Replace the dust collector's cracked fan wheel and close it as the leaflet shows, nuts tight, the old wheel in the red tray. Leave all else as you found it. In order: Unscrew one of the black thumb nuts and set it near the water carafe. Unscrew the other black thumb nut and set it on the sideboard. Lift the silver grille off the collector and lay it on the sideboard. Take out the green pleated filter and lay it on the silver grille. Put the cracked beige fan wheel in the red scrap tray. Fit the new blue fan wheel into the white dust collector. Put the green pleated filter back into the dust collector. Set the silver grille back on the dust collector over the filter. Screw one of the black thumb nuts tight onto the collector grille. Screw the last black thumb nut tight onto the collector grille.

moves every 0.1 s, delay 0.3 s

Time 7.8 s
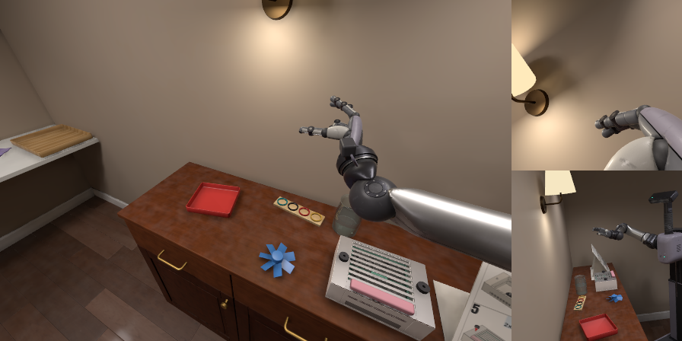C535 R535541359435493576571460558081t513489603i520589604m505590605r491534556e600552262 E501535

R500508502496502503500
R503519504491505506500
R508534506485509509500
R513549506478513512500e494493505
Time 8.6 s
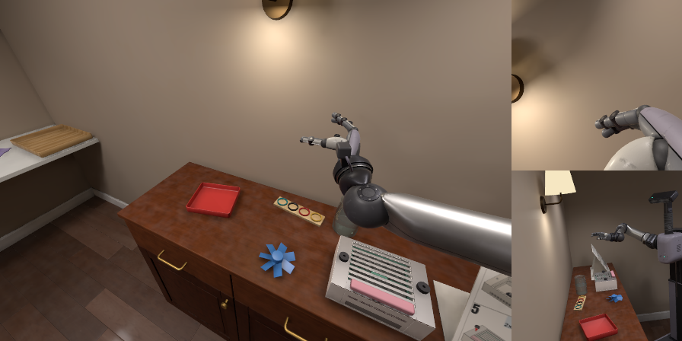C535 R539554361444502583581481555081t513489603i520589604m505590605r491534556e598550264 E501535

R536588459460533504500e488489509
R536580447460533500500e488488508
R535568439462532496500e488489507
R531553437466528494500e489490506
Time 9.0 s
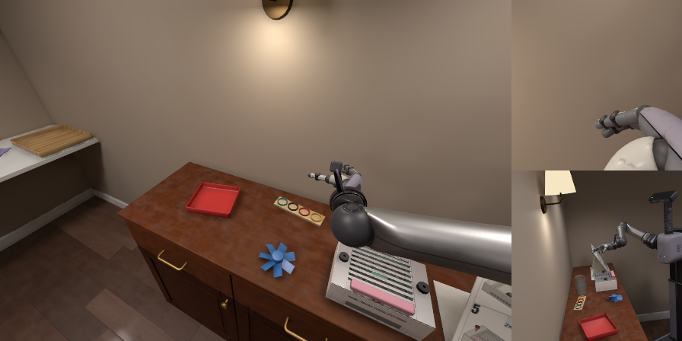C535 R551585356470534589596511528081t513489603i520589604m505590605r491534556e595547266 E501535

R526539441471524493500e491492505
R519525452477519494500e492494505
R512515466483513495500
R506506481
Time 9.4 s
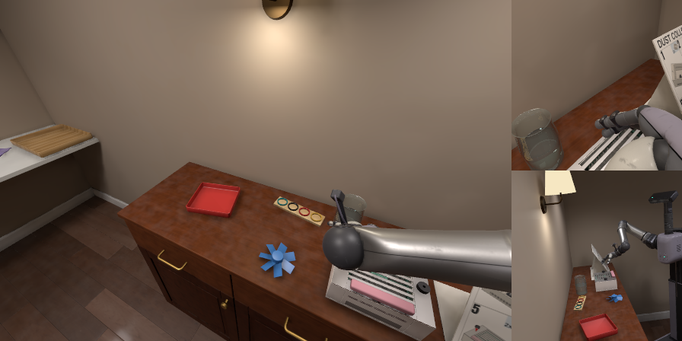C535 R564610335503570571599510486081t513489603i520589604m505590605r491534556e591544268 E501535

R502502492496503498500
hold
hold
hold
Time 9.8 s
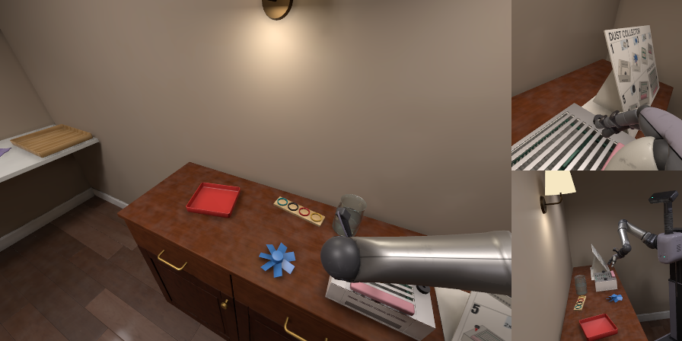C535 R569616323516581556596501471081t513489603i520589604m505590605r491534556e590543269 E501535

hold
hold
R498499500
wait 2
R498499500
hold
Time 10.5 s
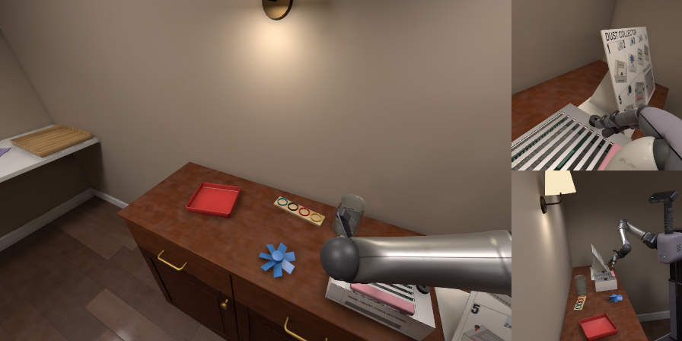C535 R569616323517582555595500470081t513489603i520589604m505590605r491534556e590543269 E501535

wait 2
E490503
E465511
E432522
E403531
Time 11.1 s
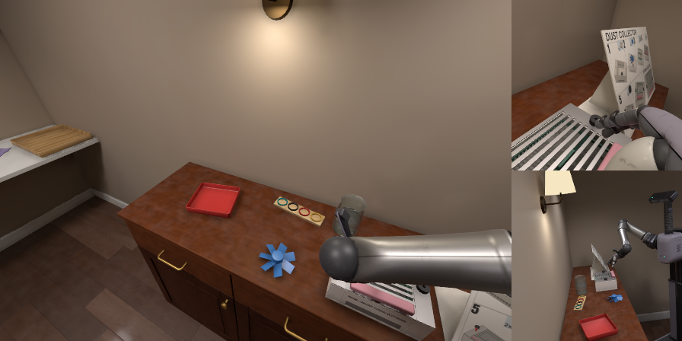C535 R568615323517582555596500471081t513489603i520589604m505590605r491534556e589542270 E500535

E391535
E399532
E427523
hold
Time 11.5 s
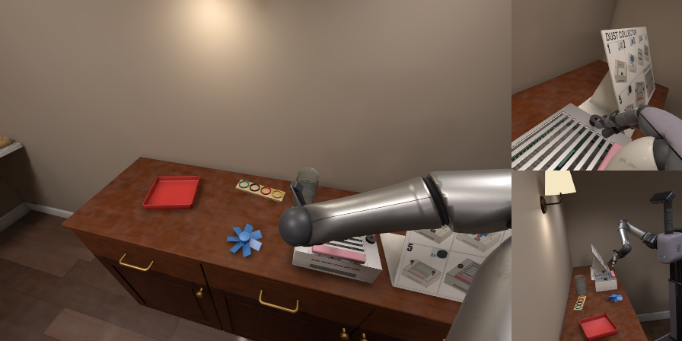C541 R534613340498582558600500504081t513489603i520589604m505590605r491534556e571540297 E481541

hold
hold
hold
hold
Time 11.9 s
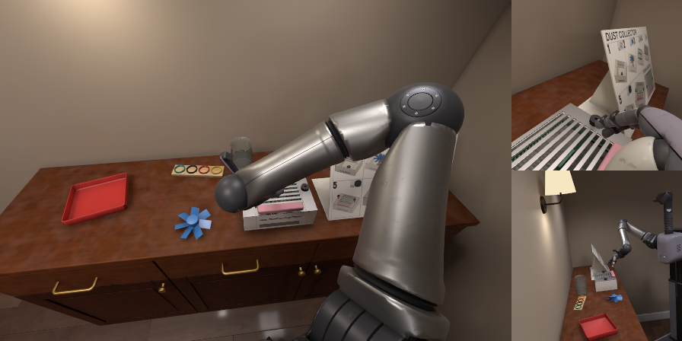C545 R507612346484582556596500528081t513489603i520589604m505590605r491534556e553539312 E467546

hold
R501500500499501500500t500501500i500499500m500499500
R508503505494505502500t500509501i500488501m500491500
R518507511489510503500t500511501i500485501m500488500
R530512519482516504500t500515501i500487500m500488500
R539516525477521504500t500513500i500489500m500488500
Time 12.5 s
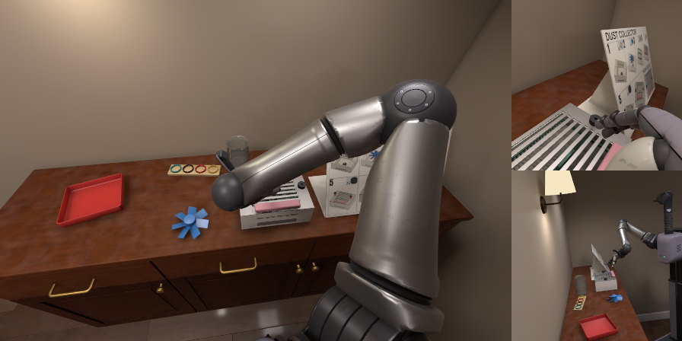C546 R506612346484583554596501527081t513492604i520585605m505587605r491534556e553539313 E467546

R544519529474525504500t500512500i500489500m500488500
R546521531474527503500t500506500i500495500m500488500
R546521530474528500500t500505500i500495500m500495500
R544519529476527498500t500504500m500496500
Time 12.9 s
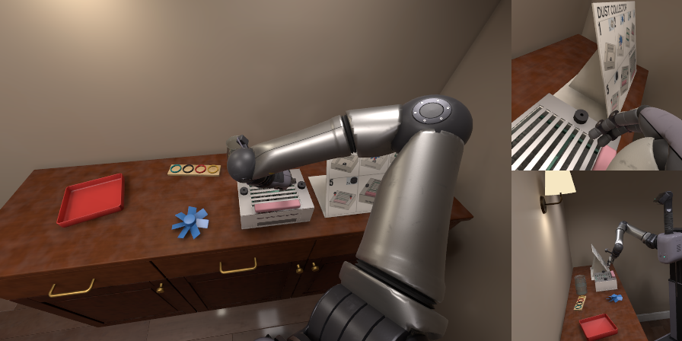C546 R519618354490593535599510503048t513509605i520568605m505571605r491534556e562546313 E467546

R537516524480523497500
R528512518486517497500t500503500i500498500m500497500
R516506510492510498500t501512498i499493499m500493498r500500498
R507502504t500501500i500501500m500500499r501500500
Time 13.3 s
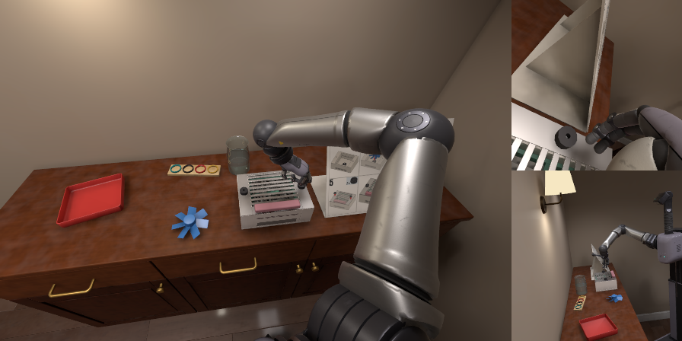C546 R533625362497599510596506472038t513514605i520563605m505564605r491534556e561550316 E467546

Ri500502500m500502500r500500501
Rr500500501
hold
R500501499
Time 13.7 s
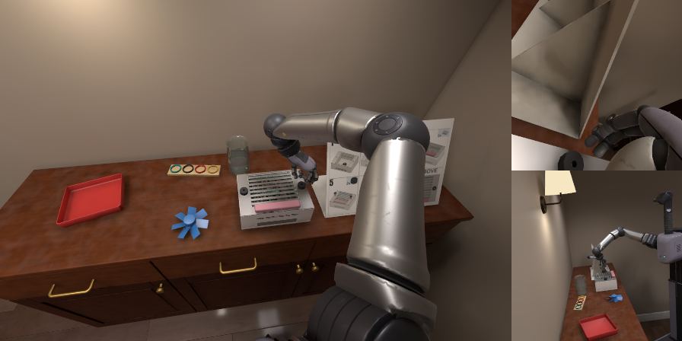C546 R539627366500600500592500460029t513519604i519561605m505561604r492534555e557554319 E467546

R499508498
R499517497
R498522497
R499521498
R499514499
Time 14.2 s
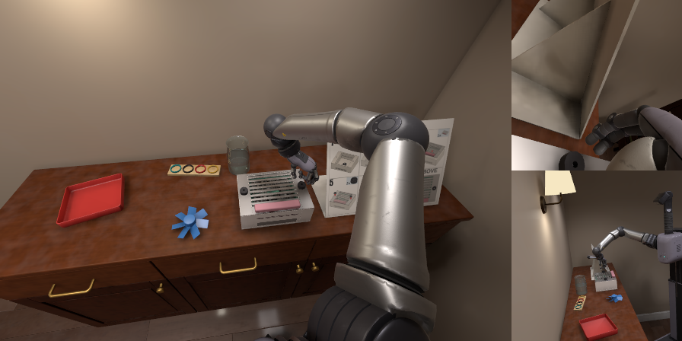C546 R539629366500600500592500460035t513516605i520563605m505563605r492534556e556555320 E467546

hold
hold
hold
R501500499
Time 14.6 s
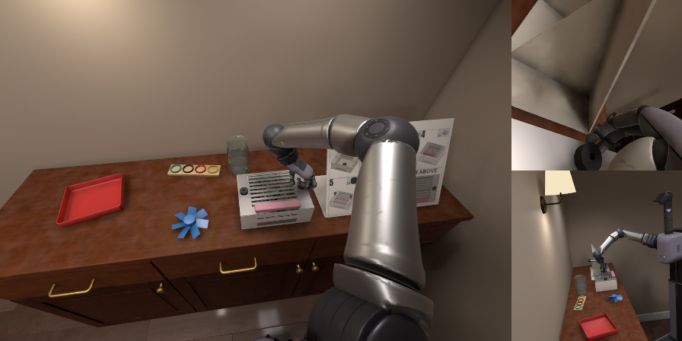C546 R538635366500600500592500460034t513516604i520563605m505563605r492534556e555557321 E467546

R501498499t500499500m500501501
R503497498
R503497498
hold
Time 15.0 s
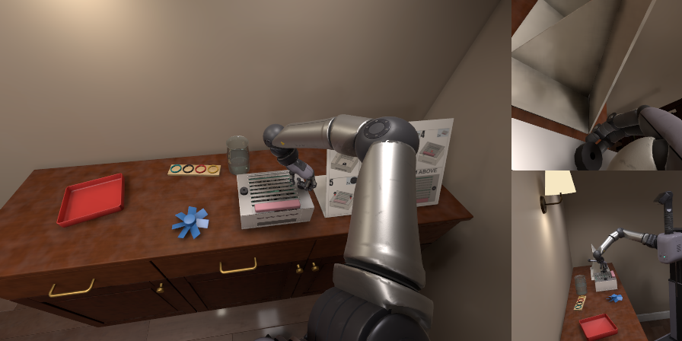C546 R539635366500600500592501460035t513516604i520563605m505563605r492534556e555557321 E467546

hold
R500499499
hold
hold
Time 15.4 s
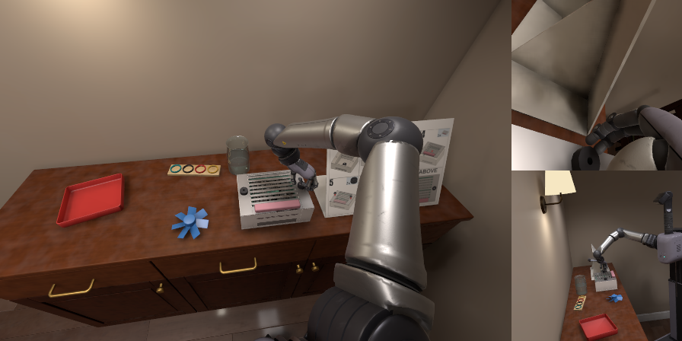C546 R540634365500600500592500460036t513515604i520563605m505564606r492534556e556557320 E467546

hold
Rt500504500i500496500m500495499
Rt500505500i500495500m500494499
Rt500505500
R500499499500499500500t500504500i500495500m500495500
Rt500504500i500495500m500496500
Rt500501500i500495500m500496500
